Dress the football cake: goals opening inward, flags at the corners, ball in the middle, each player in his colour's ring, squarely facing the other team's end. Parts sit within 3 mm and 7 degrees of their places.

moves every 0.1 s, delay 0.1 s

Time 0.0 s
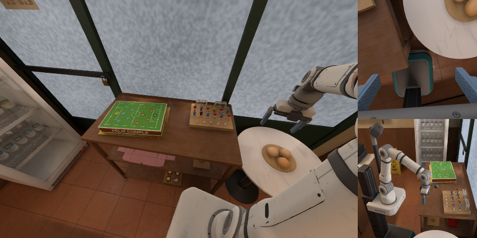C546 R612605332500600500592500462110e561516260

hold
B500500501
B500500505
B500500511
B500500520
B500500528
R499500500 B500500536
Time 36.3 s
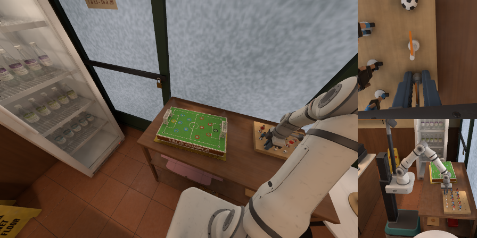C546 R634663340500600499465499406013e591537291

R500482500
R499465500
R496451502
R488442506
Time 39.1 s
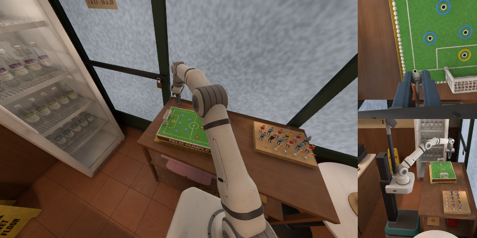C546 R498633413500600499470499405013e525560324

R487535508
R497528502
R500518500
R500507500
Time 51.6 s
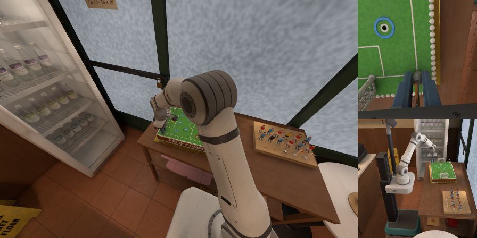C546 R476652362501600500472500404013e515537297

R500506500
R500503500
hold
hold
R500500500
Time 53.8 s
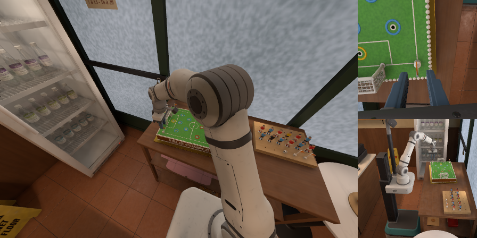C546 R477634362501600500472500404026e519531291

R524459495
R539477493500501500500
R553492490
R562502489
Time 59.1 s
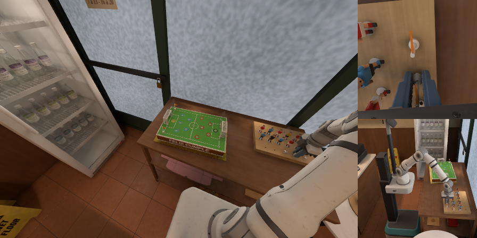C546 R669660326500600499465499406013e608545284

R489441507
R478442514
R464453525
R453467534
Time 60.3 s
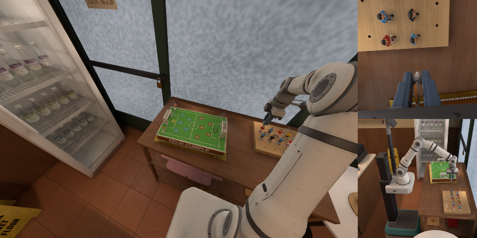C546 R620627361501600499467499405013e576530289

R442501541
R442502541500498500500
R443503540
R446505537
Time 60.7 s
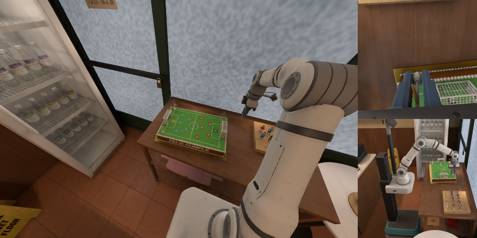C546 R596628378500600499469499405013e567532297

R456514531501499500500
R467525523
R482534513501499501500
R492536506501499501500
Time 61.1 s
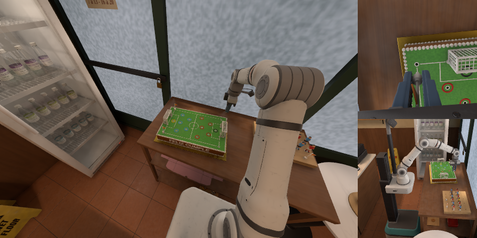C546 R578634390501600499470500404013e561538306

R499529501
R500519500
R500508500
hold
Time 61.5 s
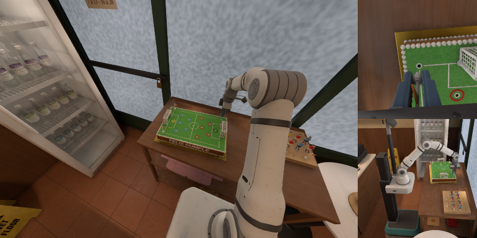C546 R576645392500600500471500404013e561542311

hold
R501500498500507500500
R502502497500513500500
R502504497500513500500
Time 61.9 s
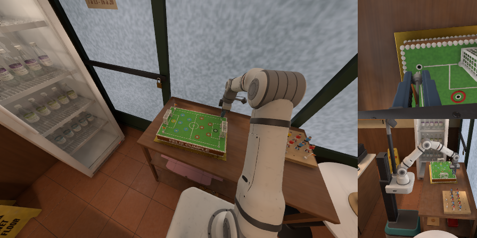C546 R576646392500600500468500405013e561542311

R501505498500509500500
R500509498
R500512499
R500514499
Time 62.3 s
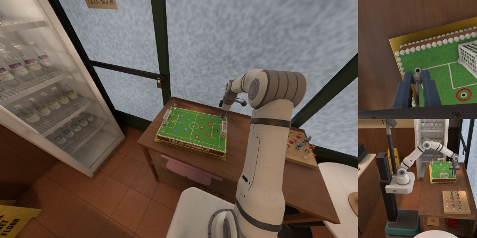C546 R576649391500600500456500410013e561543311

R500512500
R500509500
R500506500
hold
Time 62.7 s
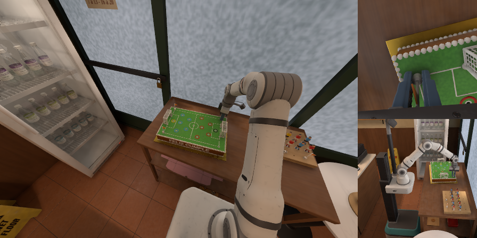C546 R576654391500600500456500410013e561544313

hold
R500501500500500500513
hold
hold
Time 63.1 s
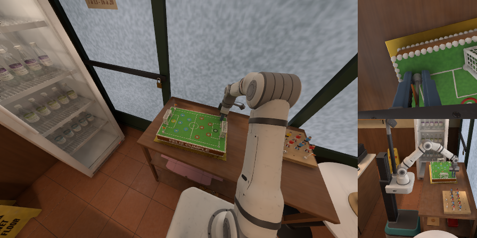C546 R576654391500600500456500410015e562545314

hold
R500499499
R500493500
R500482500
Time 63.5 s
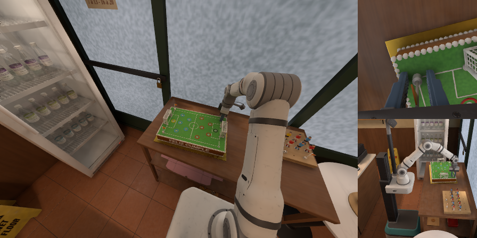C546 R576654391500600500456500410026e562545313

R500463500
R500447499
R501436498
R503433497
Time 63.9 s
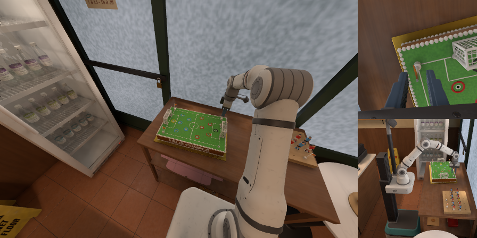C546 R576638391500600500456500410026e561540309

R509440494499499500500
R516452490
R529475481500498500500
R541495473
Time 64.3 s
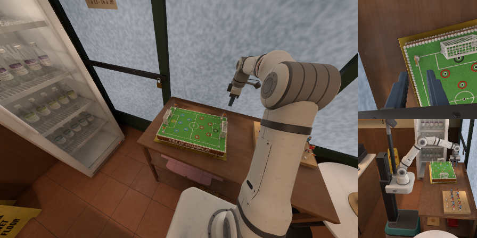C546 R581615388500600500457500410026e561534300

R551511466500499500500
R556517464499499500500
R558521462499498500500
R559520462
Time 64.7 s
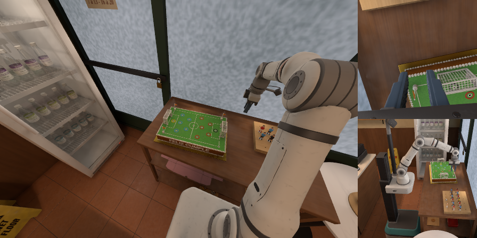C546 R602620374500600500459500409026e567530293

R558518461500499500500
R558517462500499499500
R559517462500498499500
R559517461
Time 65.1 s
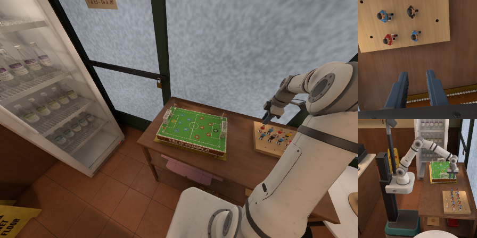C546 R625627358500600500460500408026e577530288

R559517461499499500500
R558517461499499500500
R559517462500498499500
R559517462500498499500
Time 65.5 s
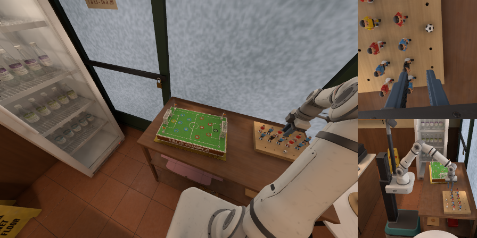C546 R649634343499600499462499407026e589533285

R557516463
R554516464499499500500
R546514469
R537513476
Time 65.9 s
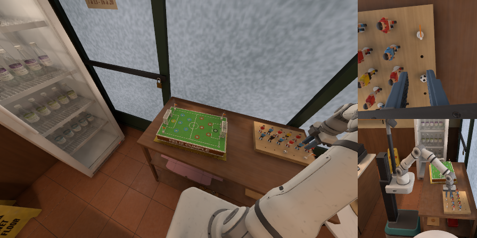C546 R672641328499600499464499407026e602539281

R522512486
R511510493
R503506498
hold
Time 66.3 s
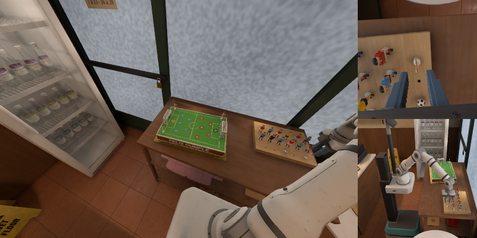C546 R680646322499600499464499407026e609544280

R500500500
hold
R500501500
R500506500
R500513500
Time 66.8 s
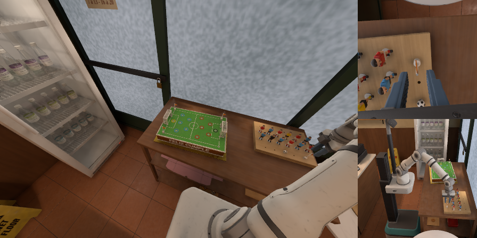C546 R681646322500600499464499407026e610544280

R500523500
R500530500
R500531500
R500526500
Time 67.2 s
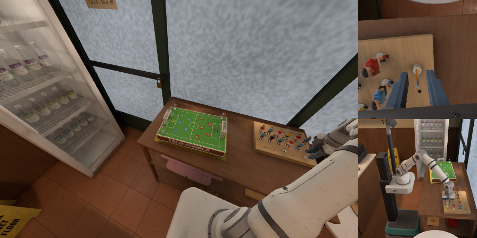C546 R681656322499600499464499407026e612548281

R500517500
R500510499501499500484
R500504500
R500501500500500500500
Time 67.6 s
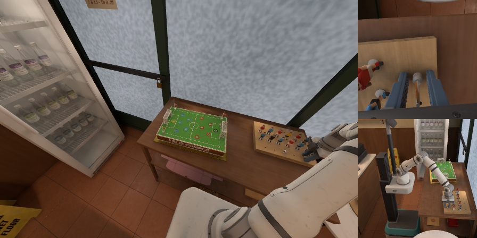C546 R681663322499600500465499406026e615551283

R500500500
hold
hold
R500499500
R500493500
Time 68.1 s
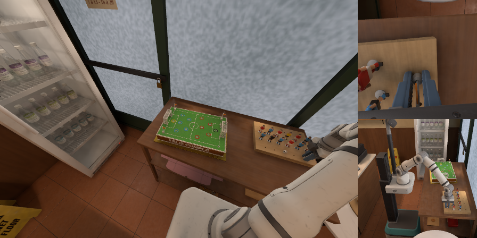C546 R681663322499600499465499406013e615551283

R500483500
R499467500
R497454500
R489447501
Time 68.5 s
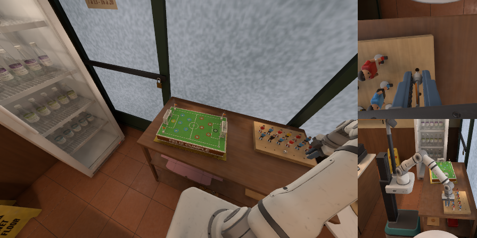C546 R680654322500600499465499406014e613548281

R479449502
R461461504
R446474506
R436485507500499500500
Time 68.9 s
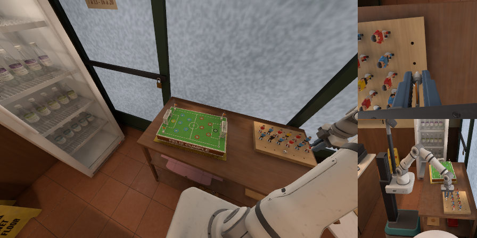C546 R669636323500600499465499406013e602537278

R433490508
R432494507500499501500
R432495507
R433495508500499501500
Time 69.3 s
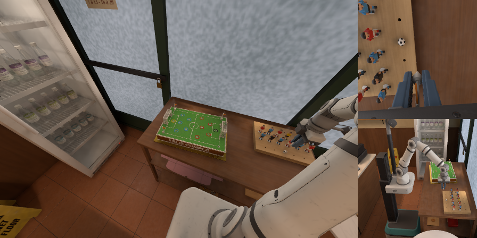C546 R642632326500600499466500406013e584526274

R432495508
R432496508500499501500
R432497508500499501500
R432497508
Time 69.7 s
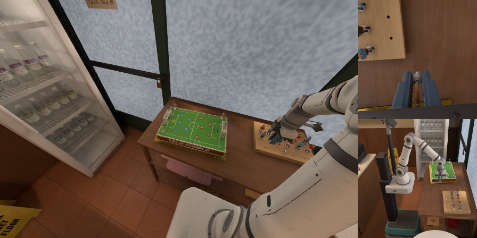C546 R615630330500600499467499405013e569520269

R432498508500499501500
R432498508
R432500508500499501500
R433502508500499501500
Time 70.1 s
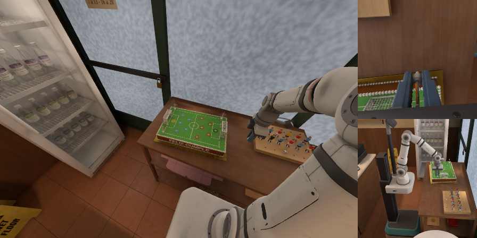C546 R588629333500600499468499405013e558517263

R436506508500498501500
R446516507
R459525506
R476533504
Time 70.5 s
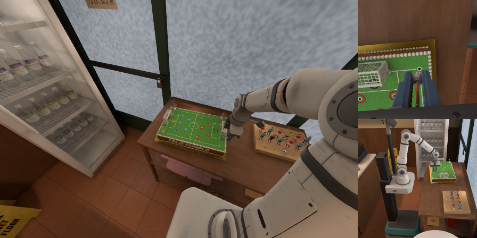C546 R564633335500600499470499405013e552516263

R490534503
R498528501
R500517500501499500500
R500508500
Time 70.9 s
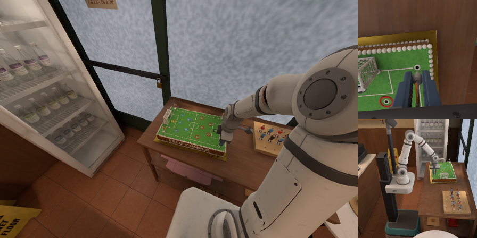C547 R559645336499600499470499405013e552519272

hold
hold
R500499500
hold
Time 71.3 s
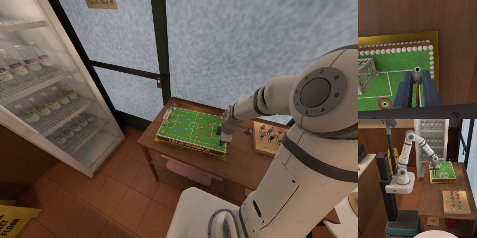C546 R559647336500600500471499404013e552519273

hold
R500503500
R500506500
R500509500
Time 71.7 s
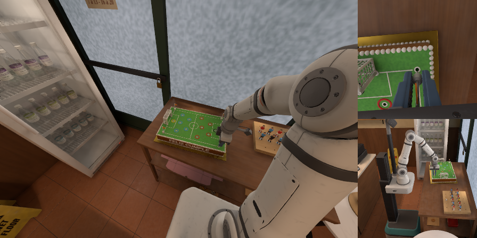C546 R559647336500600500471499404013e552519274

R500511500
R500512500
R500511500
R500508500
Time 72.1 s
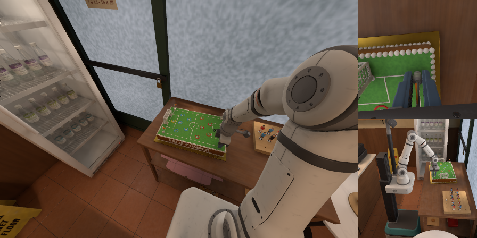C546 R559652336500600500471499404013e552520277

R500505499
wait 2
R500500500
hold
R500500500500500500513
hold
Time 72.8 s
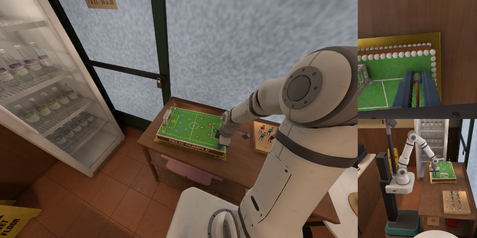C546 R559653336500600500471500404013e553521279

hold
hold
R500499500
R500493500
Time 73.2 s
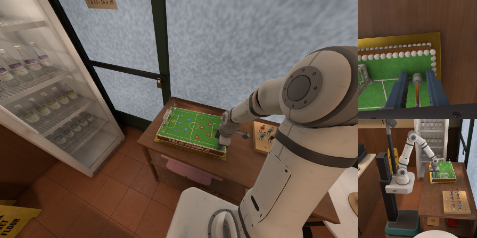C546 R559653336500600500471500404026e553521279

R500484500
R500468500
R500455499
R501443500
